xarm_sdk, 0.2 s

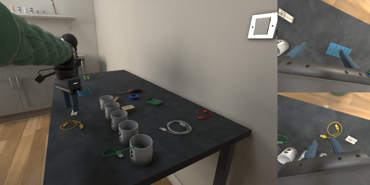R 651 -188 106, 0 -1 -100, -33 95 -1, 46. L 739 153 137, 0 0 -100, 0 100 0, 110. Base. Camera 574 -787 360, 52 78 -34, 83 -56 -1
right.set_servo_cartesian([651.2, -187.7, 105.8, -179.6, 0.0, -161.0])
right.set_gripper_position(354)
left.set_servo_cartesian([739.3, 152.7, 137.3, 179.9, -0.1, -180.0])
left.set_gripper_position(850)
base.move(0.0, 0.0, 0.0)

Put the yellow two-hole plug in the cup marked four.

right.set_servo_cartesian([630.2, -142.3, 86.5, -180.1, -0.1, -149.0])
left.set_servo_cartesian([739.1, 153.3, 137.4, 179.9, -0.1, -180.0])
base.move(-0.1, 0.0, 0.0)
